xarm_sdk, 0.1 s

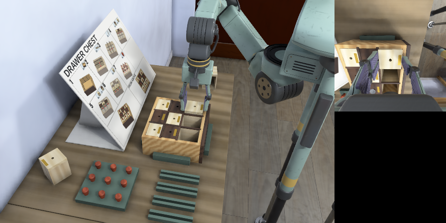R 440 164 96, 0 1 -100, -97 -26 -1, 55. Base. Camera 171 885 720, 34 -68 -65, -89 -45 0
arm.set_servo_cartesian([439.6, 164.0, 96.3, -179.7, 0.3, -74.9])
arm.set_gripper_position(390)
base.move(0.0, 0.0, 0.0)

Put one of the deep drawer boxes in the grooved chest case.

arm.set_servo_cartesian([439.1, 163.8, 93.6, -179.6, 0.3, -74.9])
arm.set_gripper_position(320)
